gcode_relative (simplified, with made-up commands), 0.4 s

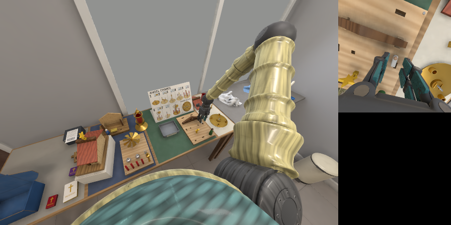R 553 -637 46, 0 0 -100, -5 -100 0, 36. Base. Camera 120 -43 825, 60 -35 -72, -50 -86 0

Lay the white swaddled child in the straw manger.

G91 G1 X-0.4 Y0.1 Z-17.1
